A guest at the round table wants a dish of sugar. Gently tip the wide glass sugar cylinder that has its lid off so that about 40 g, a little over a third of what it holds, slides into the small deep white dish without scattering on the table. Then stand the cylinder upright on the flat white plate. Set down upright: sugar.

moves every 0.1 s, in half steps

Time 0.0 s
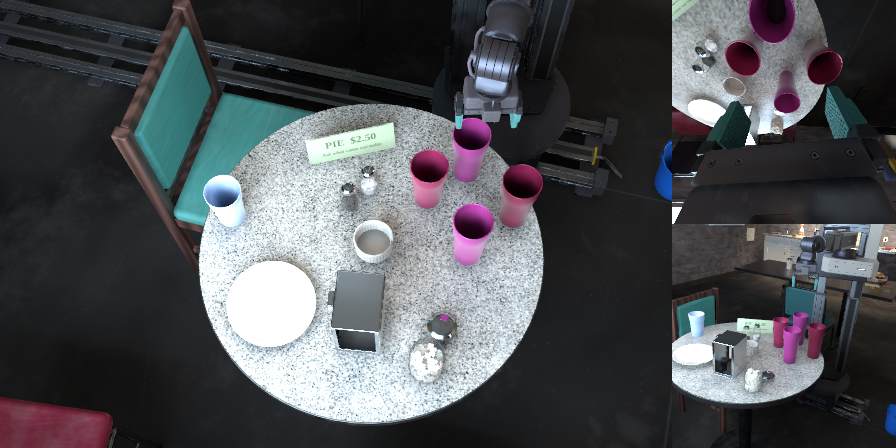C565 R552844462500600500600500498094e560795485

hold
B499496500
B496486500
B492473500
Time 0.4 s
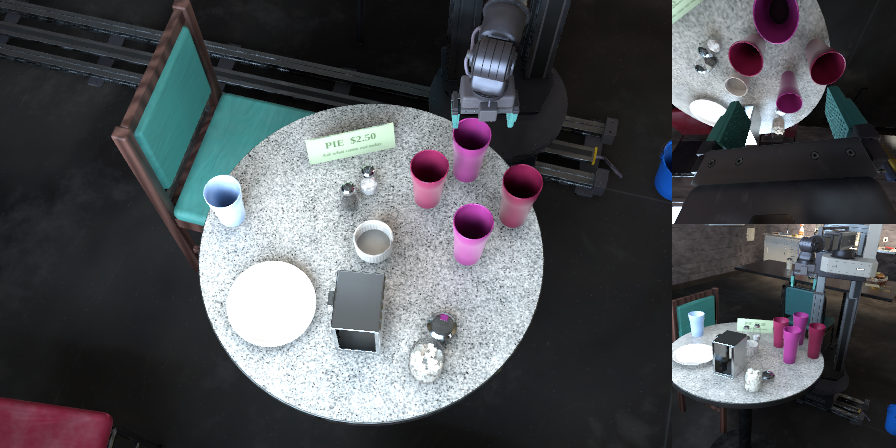C565 R551844462500600500600500498094e558795486

B489460499
B487450499
B484444499
B483442499
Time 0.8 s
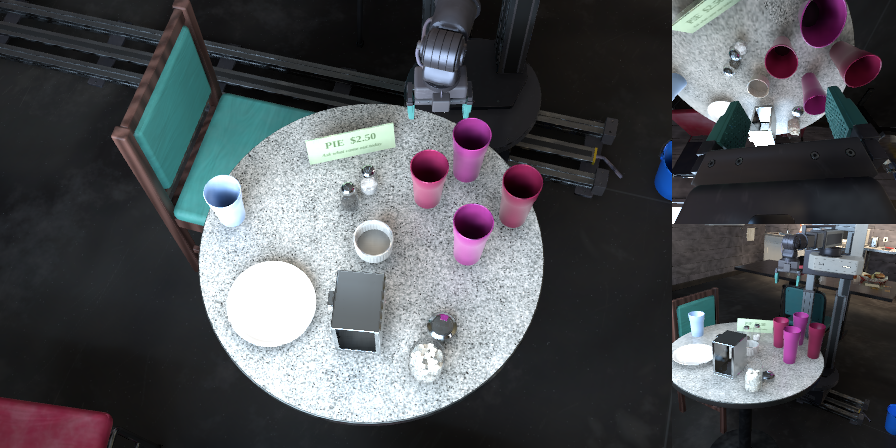C565 R530844468500600500600500498094e538795492

B484442499
B485445500
B487452500
B490462499
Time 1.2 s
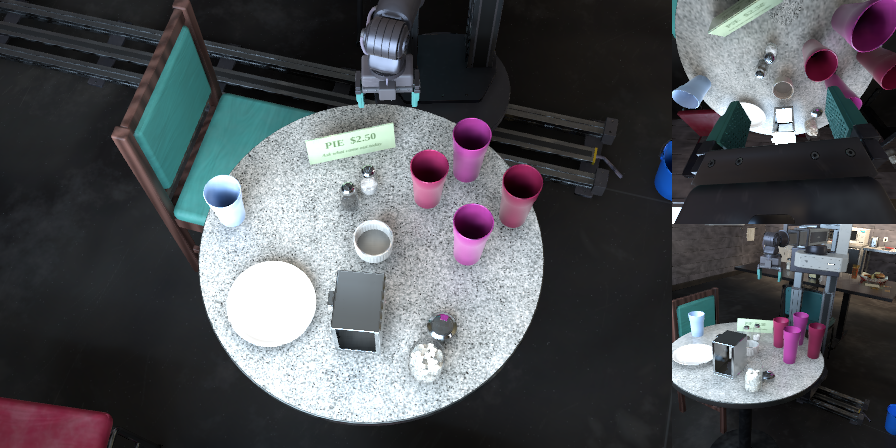C565 R503844477500600500600500498094e514795499

B493475499
B497488500
hold
hold
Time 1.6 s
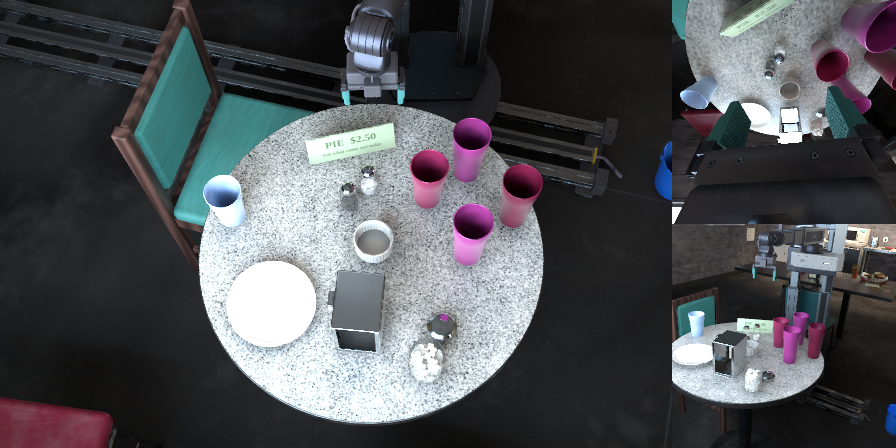C565 R498844478500600500600500498094e506795501

hold
hold
hold
hold
hold
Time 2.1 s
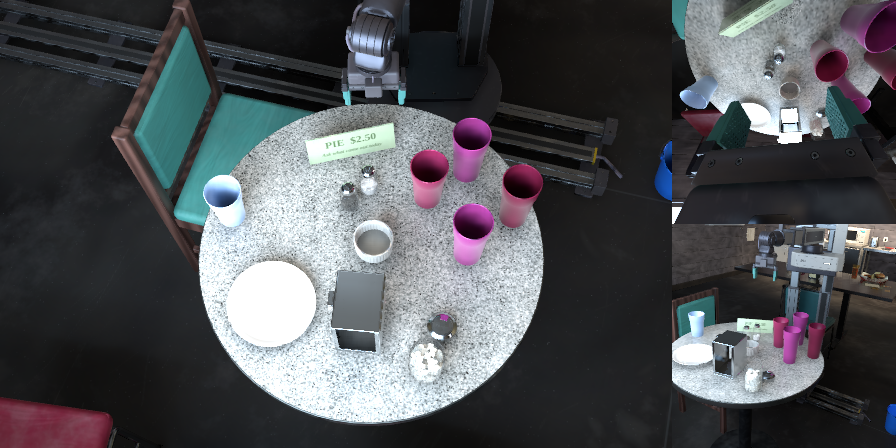C565 R499844478500600500600500498094e507795501

R499500487497508499500
R502500471494520500500
R504500445488536498500
R505498421483552496500
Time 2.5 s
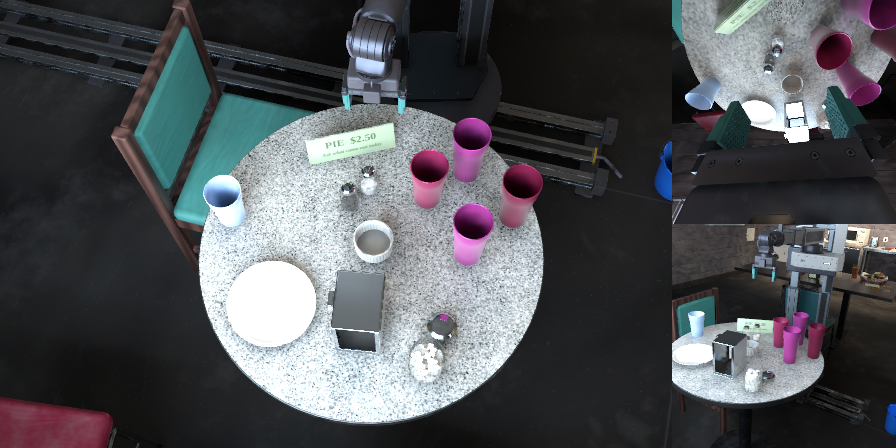C565 R499844472500600495599499483094e507795497

R506496401477568492500
R508494389476576488500
R510492384474578484500
R514490383475578480500
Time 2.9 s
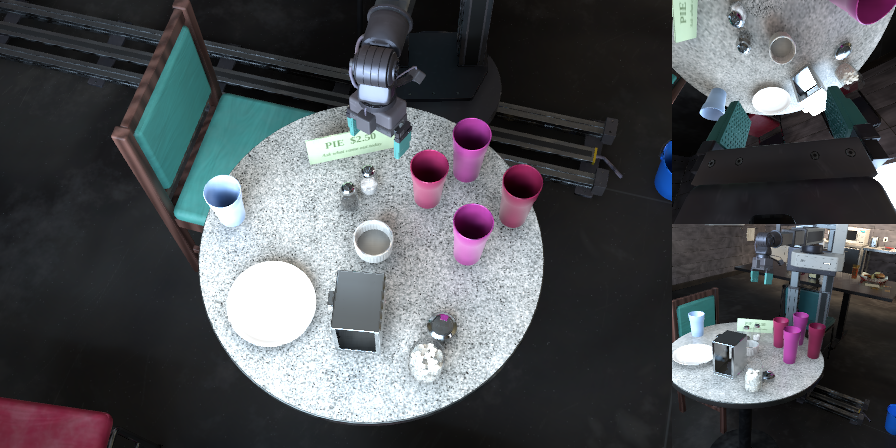C565 R501843448501598479575485436094e507795483

R515488386475576475500
R517484386475576473500
R520482387475574469500
R521482389475572465500
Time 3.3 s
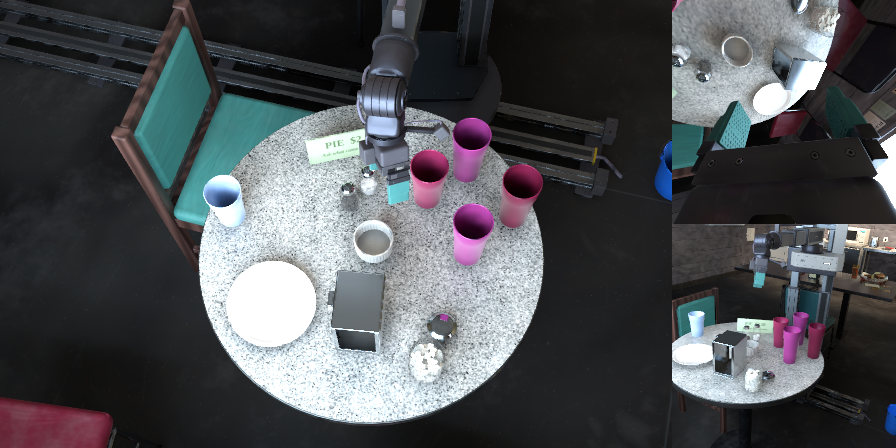C565 R505840424503592461524461411094e510795467

R520480393476570460500
R522478392477570458500
R525476394478568455500
R525474395478566450500
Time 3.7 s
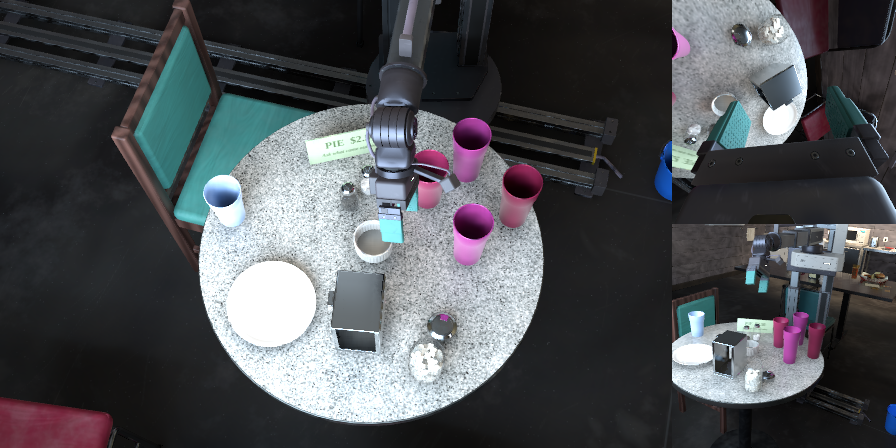C565 R510836401505583445464450421094e512795452

R528472397479564448500
R529472398479562446500
R528470401480558443500
R528470403481556441500
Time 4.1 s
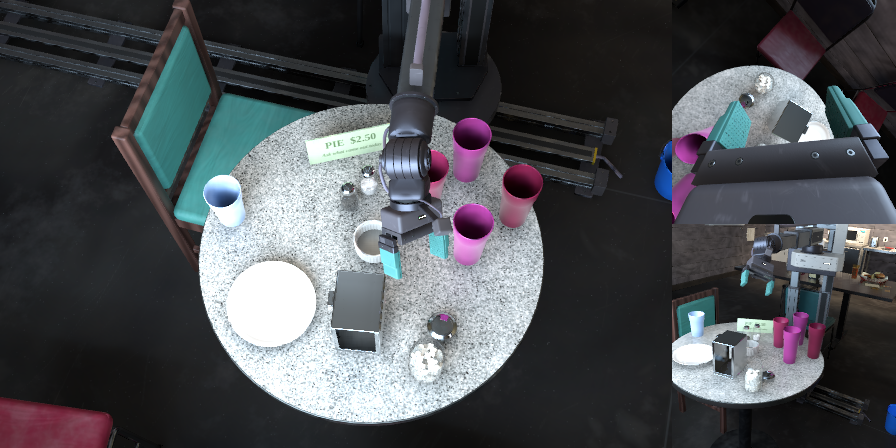C565 R515831382507573432421462451094e516795437

R526472414482548445500
R525474428485542450500
R517480450489530466500
R510486470494516479500
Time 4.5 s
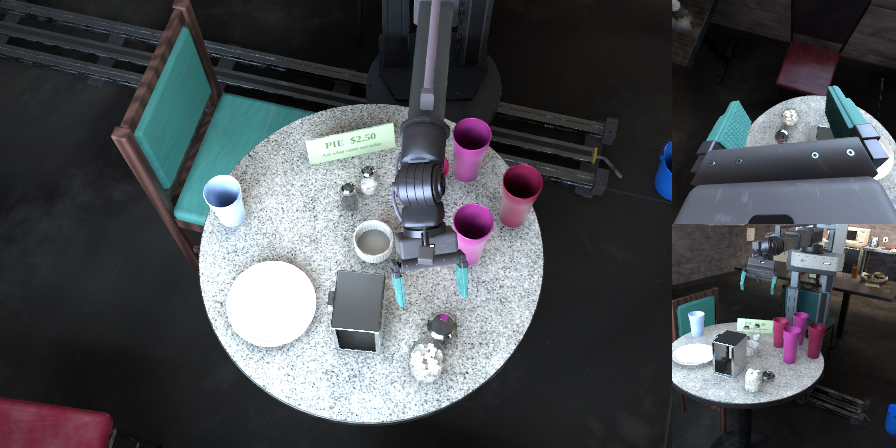C565 R521826364508563422401494485094e520795426

R505494485496506489500
hold
hold
hold
R500502500
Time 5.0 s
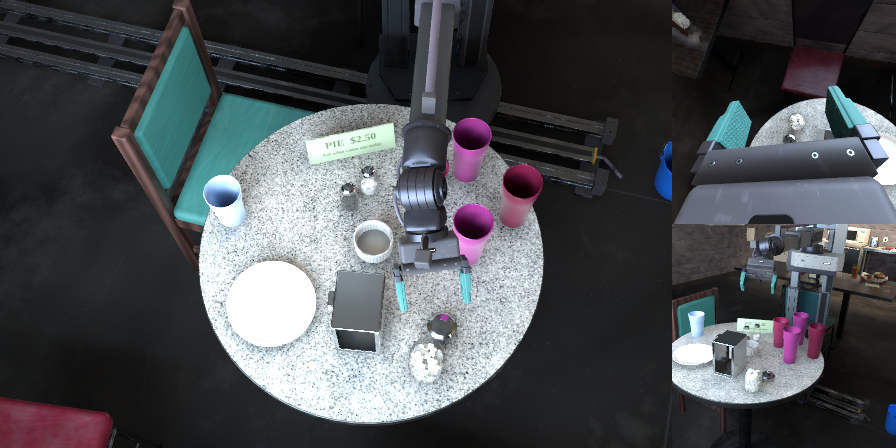C565 R522824362509560421401500489094e521795425

R500508500e501510502
R500518500e501518502
R500528500e500528500
R500538500e500536500
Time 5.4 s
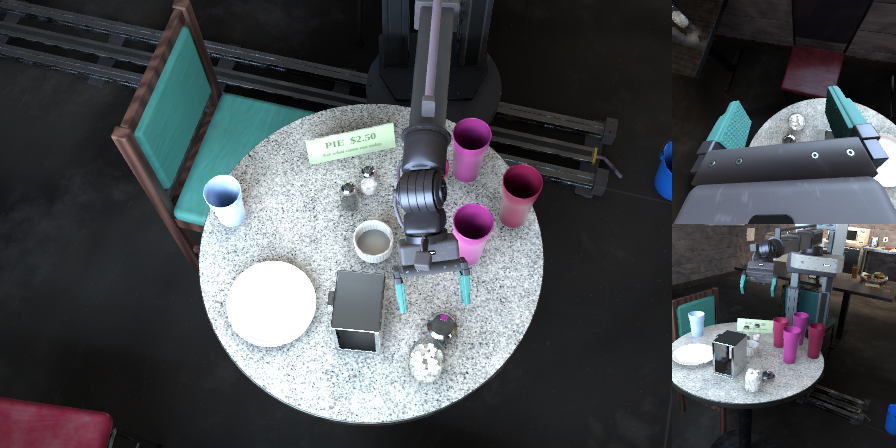C565 R522828362509560421401500489094e521799425

R500546500e502542499
R500552500e501544497
R500560500e502546495
R500558500e500544496
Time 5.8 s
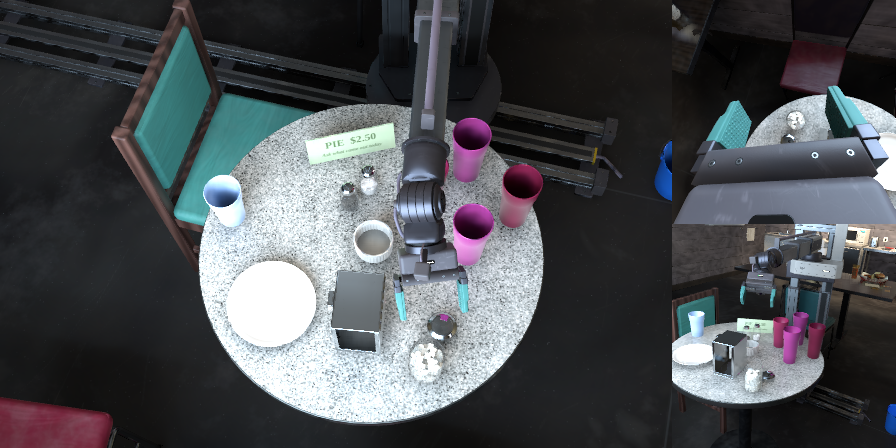C565 R522838362509561422401500489094e521808425

R500552500e502544499
R500552500e500544500
R500552500e500544500
R500552500e500544500
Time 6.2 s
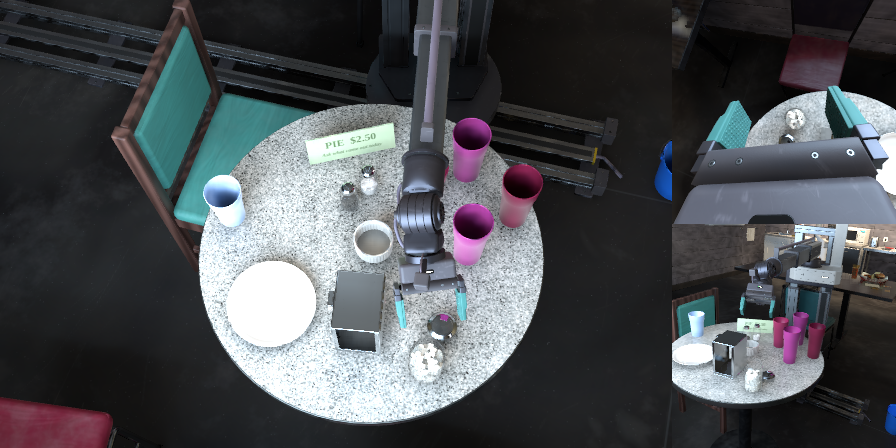C565 R522848362509562422401500489094e521818425

R500552500e500544500
R500550500e500544500
R500550500e500544500
R500550500e500544500
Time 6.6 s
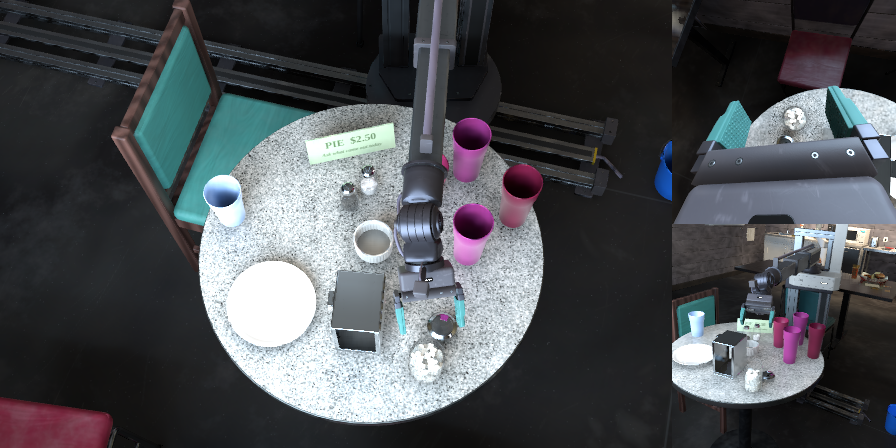C565 R522857362509561422401500489094e521828425

R500554500e501544497
R500554500e502544499
R500550500e500544500
R500550500e500544500
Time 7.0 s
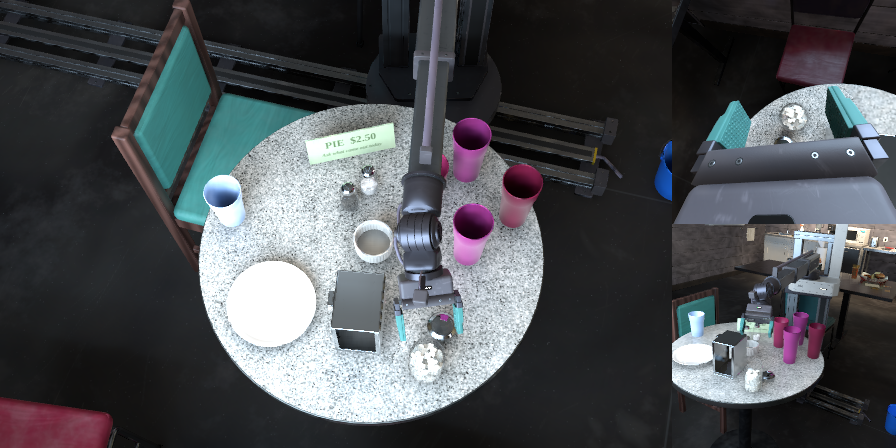C565 R522868362509561422401500489094e521838425

R498552501e500544500
R500552500e502544499
R500552500e502544499
R500552500e502544499
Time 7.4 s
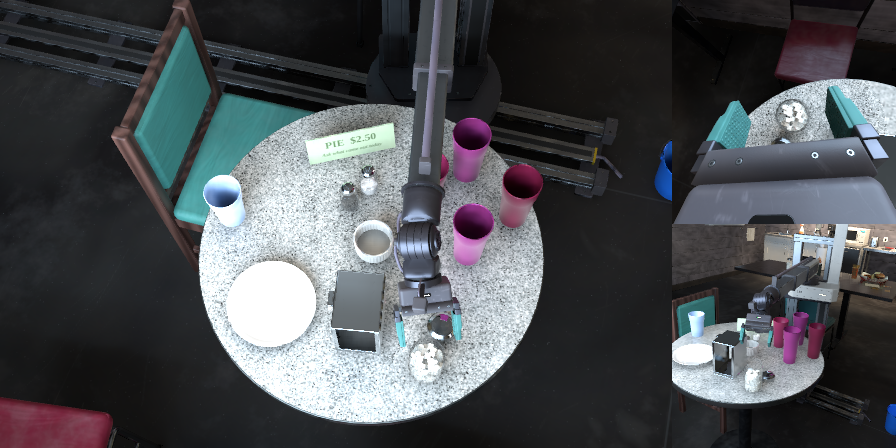C565 R522878362509561422401500489094e521848425

R500550500e500544500
R500544500e501544502
R500534500e501540504
R500522500e501526502
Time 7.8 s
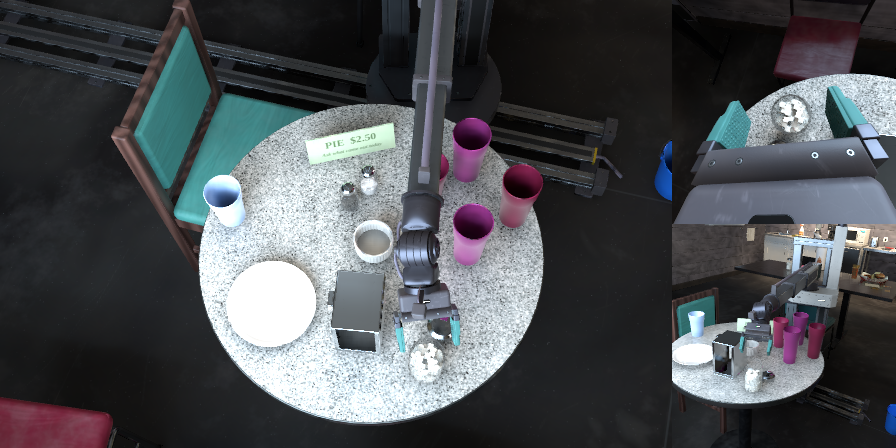C565 R522886362509560421401500489094e521858425

R500510500e500510500
hold
hold
R500502500
R500510500e502510499
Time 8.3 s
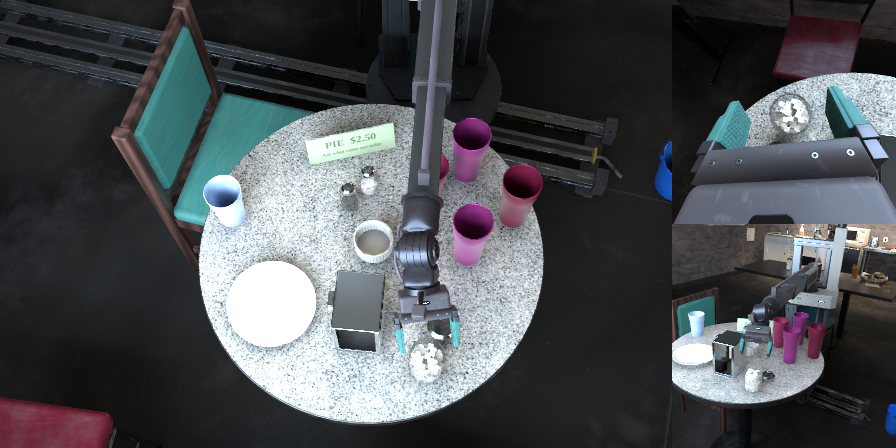C565 R522889362509560420401500489094e521859425

R500526500e502526499
R500542500e502538499
R500554500e501546497
R500558500e500546496
